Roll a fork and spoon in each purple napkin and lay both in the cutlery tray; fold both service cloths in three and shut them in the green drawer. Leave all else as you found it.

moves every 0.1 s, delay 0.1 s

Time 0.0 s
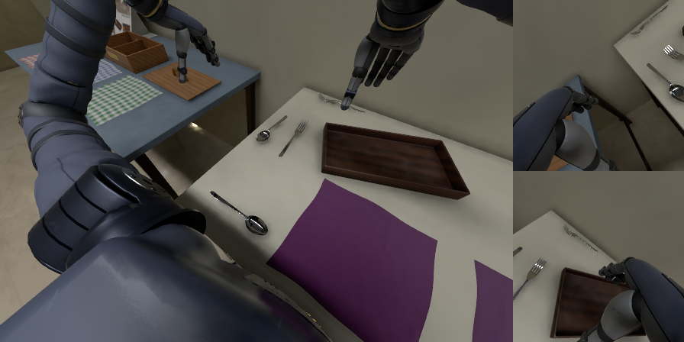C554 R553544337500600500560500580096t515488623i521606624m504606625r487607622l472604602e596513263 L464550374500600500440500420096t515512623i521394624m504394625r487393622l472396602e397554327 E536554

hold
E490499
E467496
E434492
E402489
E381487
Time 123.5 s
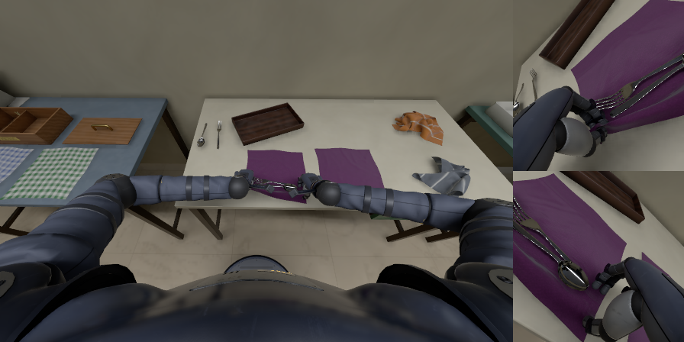C557 R551662333500600500496500600041t515519624i524575625m506575625r490540566l478539560e621584277 L494665340500600500489500401000t516455622i524443625m506445624r489457556l478458551e413595300 E500557

R500505501
R500507501
R500506501
R500503500
hold
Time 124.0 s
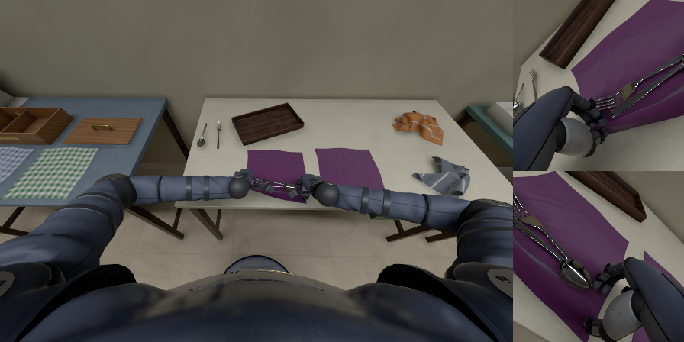C557 R551665334500600500496500600041t515518624i524575625m506575625r490540566l478539560e621585277 L494665340500600500489500401000t516455622i524443625m506445624r489457556l478458551e413595300 E500557

Rm501501500
Rm501500500
R501502501t501505500i500498500m500498500
Rt501514498i499493499m500494499r500500498l501500498
R500502502t502524494i499489498m499489497r500500497
R500502503t502526492i499487497m499487496r500500497l501500497e499498504
Rt502519494i499488498m500489497r500500497
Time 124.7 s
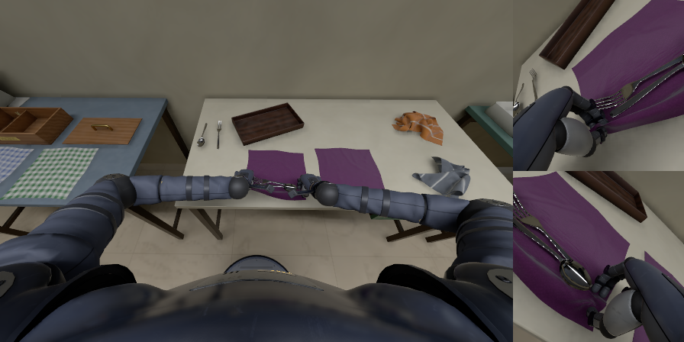C557 R551665334500600500496500600015t516536621i523566624m506566623r490540564l479539558e620585277 L494665340500600500489500401000t516455622i524443625m506445624r489457556l478458551e413595300 E500557

R500501502t500507498i499493499r500500497l501500497
R500500502t500501501i500496500m500496500r500500497
R500500502t499497503i500498501m500499502r500500497l500500498
R500500502t499495503i500499501m500500502r500501497l500500498
R500500502t499494503r500500498
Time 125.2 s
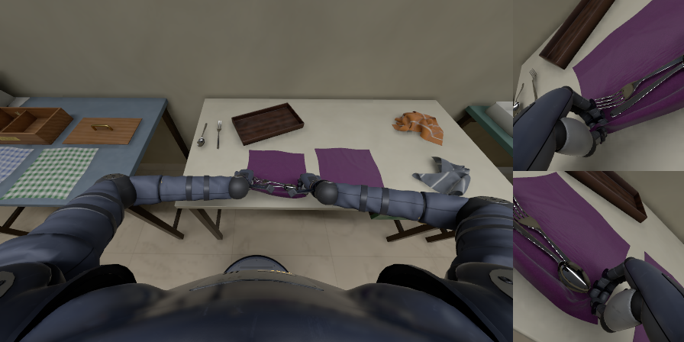C557 R551665335500600500496500600000t517545619i523557623m506558622r490540559l479539554e620585278 L494665340500600500489500401000t516455622i524443625m506445624r489457556l478458551e413595300 E500557

R500501502t499495502i501502501m500501501
R500501503t499491503i501505502m500503502r500500504l500500503
Rt500496502i501504501r500500508l500500506
R500501502t500502500i500501500m500499500r499501505l500500504
R500502502t501512497i499496499m500495498r499501500l500501500
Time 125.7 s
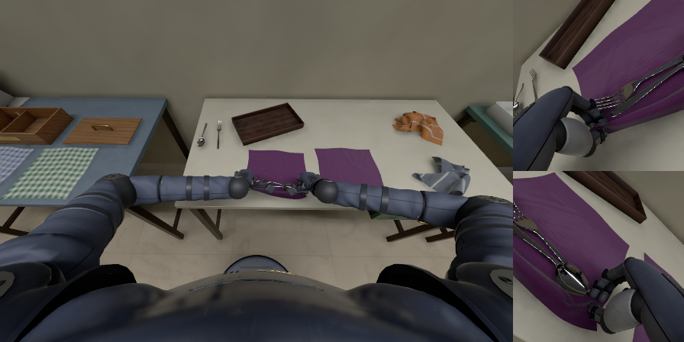C557 R551665336500600500496500600007t515537623i523559624m506560624r491540564l479539557e620585279 L494665340500600500489500401000t516455622i524443625m506445624r489457556l478458551e414595300 E500557

R500502503t502520492i499491497m500491496r500500497l501500497
Rt502520491i499490497m499491496r500500497l501501498
R500501502i499491497m499492497r500500497l501501498
R500501502t502517492r500500497l500500498
R500501503t502518492i498490497m500493497r500501497l500500498
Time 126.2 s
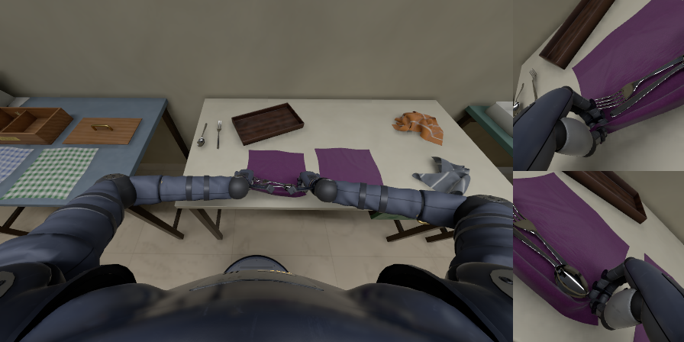C557 R551665337500600500496500600000t516545621i523556624m505554622r490541560l479540555e619585279 L494665340500600500489500401000t516455622i524443625m506445624r489457556l478458551e413595300 E500557

Rt502519491r500501497l500500498
Ri498489496m500492497l500501498
Rt502520491r500501498
Rm500492496l500501499
Ri498489496r499501499l500501499
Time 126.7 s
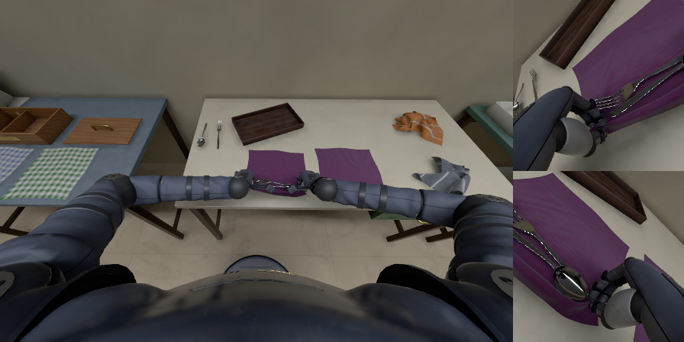C557 R551665338500600500496500600000t516544622i523556624m505553623r490542557l478541552e619585280 L494665340500600500489500401000t516455622i524443625m506445624r489457556l478458551e413595300 E500557

Rt502521490i498488496m500491496r499501499
hold
Ri498488495
Rt502522489i498488495m499491495
R500499500497500500500 L499499500498500501500
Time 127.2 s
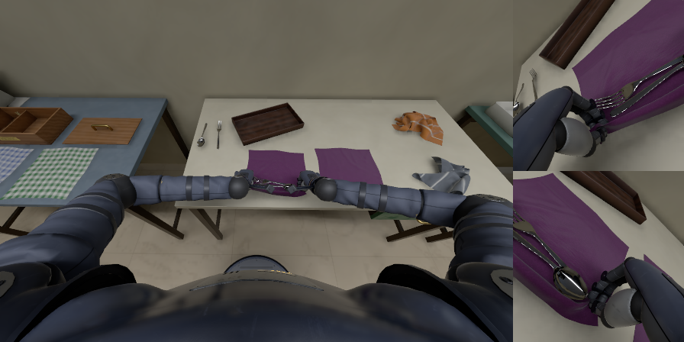C557 R551665338500600500496500600000t517544622i524555625m506553624r490543556l478542551e619585280 L494665340500600500489500401000t516455622i524443625m506445624r489457556l478458551e413595300 E500557

R500494501494500500500i497488495 L499494501495500501500e501492507
R500490503493500499500 L500490503493500501500
R500489503493500499500 L501488504492500501500
R500490503493500500500 L500490504492500501500t502480490
R501492504492500500500 L500492504493500500500
